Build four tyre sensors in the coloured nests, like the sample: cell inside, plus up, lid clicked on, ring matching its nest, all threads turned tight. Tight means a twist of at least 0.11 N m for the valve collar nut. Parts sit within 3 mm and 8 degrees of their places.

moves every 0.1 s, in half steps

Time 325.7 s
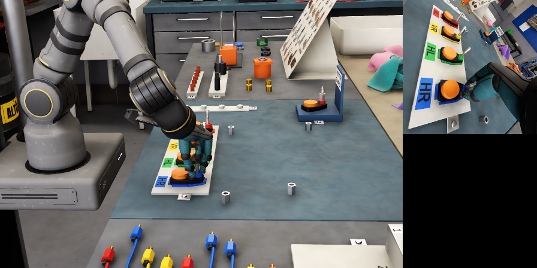C521 R492607487500600500571500571007t513526605i513553606m505538551e441525526

Rt500498500i500502500
Rt500497500i500502500m500500501
Rt500492499i500506499m500500503
Ri500504499m500499508
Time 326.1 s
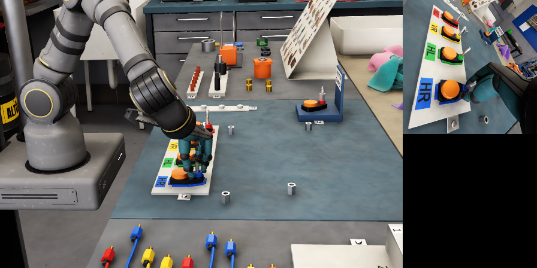C521 R492607487500600500571500571013t513522604i513557606m505538553e441525526

Rt500493499
Rt500495500m500500510
Rm500501509
Rt500499500
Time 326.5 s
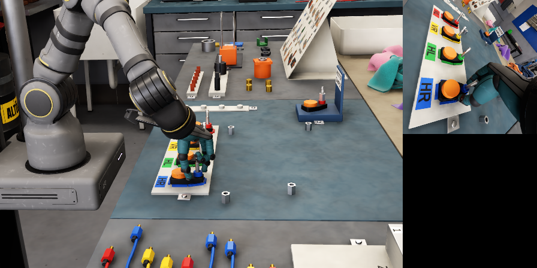C521 R492607487500600500571500571019t513516604i513559605m506537565e441525526

R502498501t500502500m500500501
Rt500503500
R500488500
R500470500t500503500m500500498
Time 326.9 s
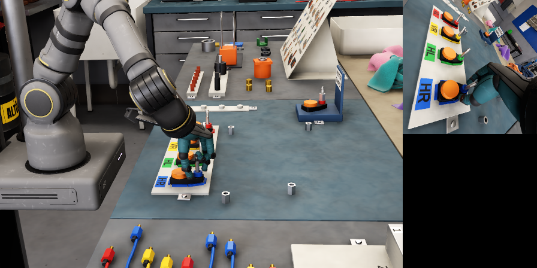C521 R492606487500600500571500571017t513518604i513559605m506537565e440525526

R507446508500502500500
R522426519500504500500m500500498
R545432544500510500500
R572456571500514500500
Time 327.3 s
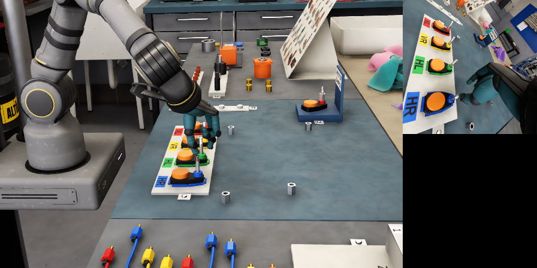C521 R496596491500600500573500568015t513520604i513559605m506537562e435522529

R594482595500518500500
R605494604500520500500e507500537
R608498608500522500500e517506539
R608500608500522500500
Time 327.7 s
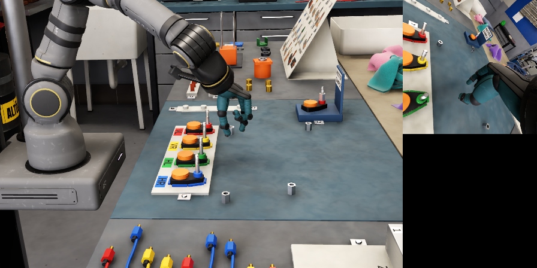C521 R514594509499600500581501559015t513520604i513559605m506537562e435522534

R609500609501522498500
R609500609501522498500
R609500609501522498500
R608500608501522498500
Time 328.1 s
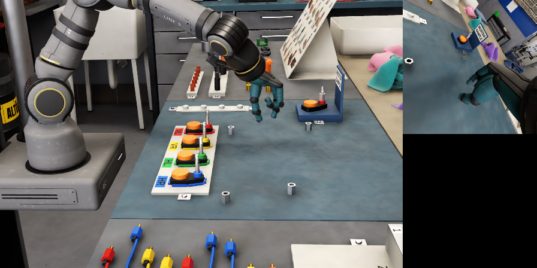C521 R532594527499600500588501548015t513520604i513559605m506537562e441525541

R609500609501522498500
R609502609499522497500
R606508607499520497500e561562557
R599518599501518498500
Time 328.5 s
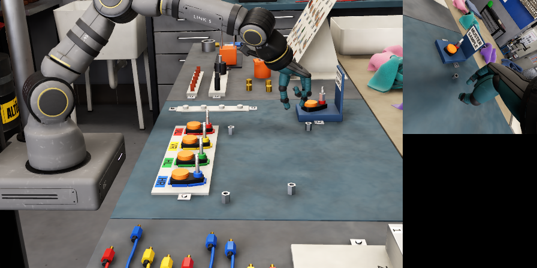C521 R551595546499600500593501537015t513520604i513559605m506537562e451533550

R578532578501514498500
R548546548501510498500
R522544519
R506528505
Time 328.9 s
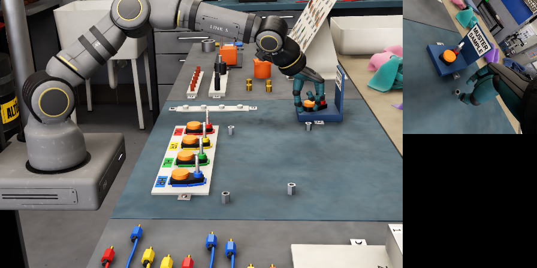C521 R559601555500600500595500532015t513520604i513559605m506537562e458542555

hold
R501502498
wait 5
R499498497
hold
hold
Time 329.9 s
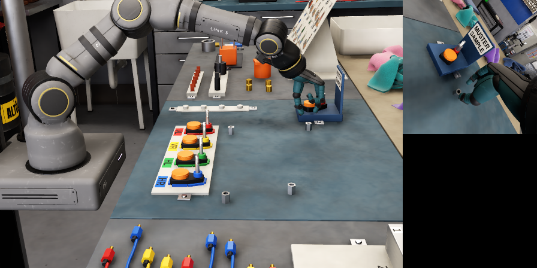C521 R559602554500600500595500532015t513520604i513559605m506537562e459542555

R499520497500494500500
R500538496500490500500
R500548496
R501544498
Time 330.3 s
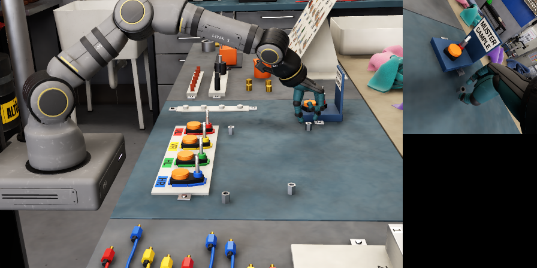C521 R559608554500600500593500536015t513520604i513559605m506537562e460543554

R499528497500498500500
R498514499
hold
R500500500
hold
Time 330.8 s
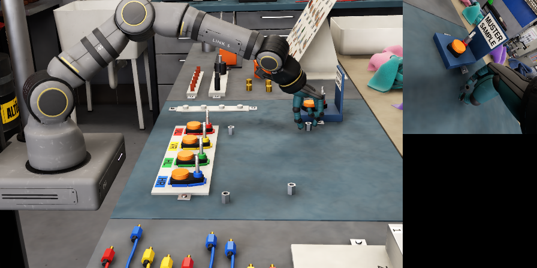C521 R559611554500600500593500536015t513520604i513559605m506537562e461544554

hold
Rt500504500i500496500
hold
Ri500496500
Rt500503500i500496500
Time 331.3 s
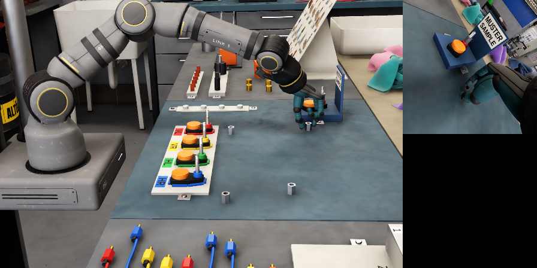C521 R559611554500600500593500536010t513524604i513555605m506537562e461544554

Rt500503500i500496500
Rt500503500i500496500
Rt500503500i500495500
Rt500503500
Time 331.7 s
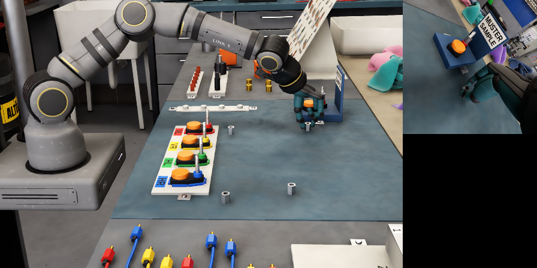C521 R559611554500600500593500536005t513526604i513551606m506537562e461544554

Rt500501500i500497499
Rt500508498i501492497m500500498
Rt501514495i502487494m500500497
Rt502516494i503486494
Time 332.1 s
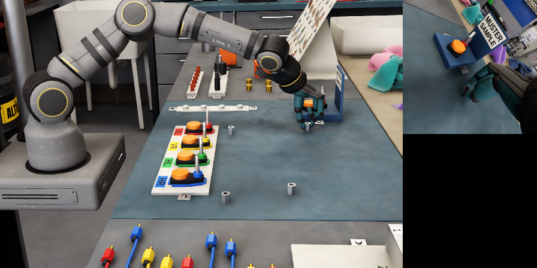C521 R559611554500600500593500536003t513527604i513549605m506537561e461544554

R501492498t502516494i503486494m500500497
R501478498
R501464498m500500497
R498458499i501485494
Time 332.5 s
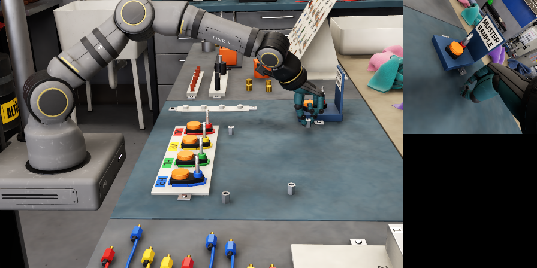C521 R559608554500600500593500536002t513528604i515549605m506537558e460544553

R498464499
Rm500500498
hold
hold
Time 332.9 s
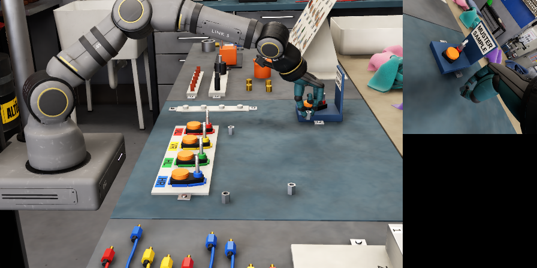C521 R559604554500600500593500536002t513528604i514549605m506537555e459542553

Rt503514495m500500498
hold
B499500500
B491496500
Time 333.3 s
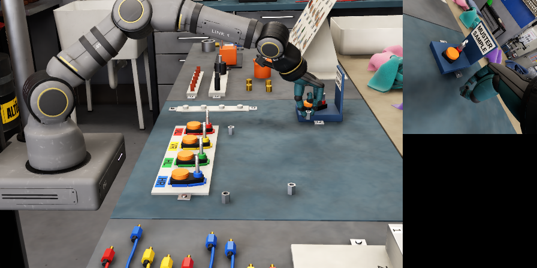C521 R559604554500600500593500536003t514528604i514549605m506537553e459542553

B478489500
B466482500
B462480500
B467483500
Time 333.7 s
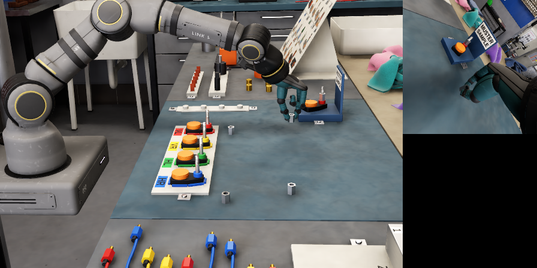C521 R546603549500600500593500536002t514528604i514549605m506537553e446542548

B479489500
hold
hold
hold
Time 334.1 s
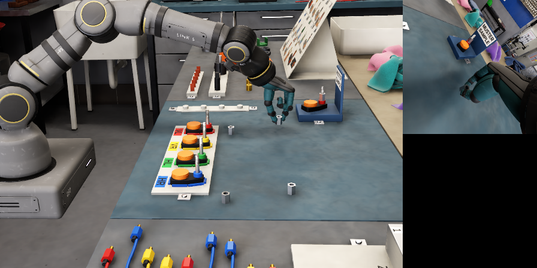C521 R541604547500600500593500536002t514528604i514549605m506537553e441542546

hold
R499496497
hold
hold
hold
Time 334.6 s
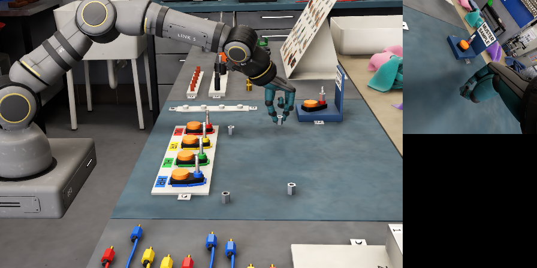C521 R541603547500600500593500536002t514528604i514549605m506537553e441542546

R496476498500498500500
R491452496500490500500
R469426490500462500500
R445420480500432500500
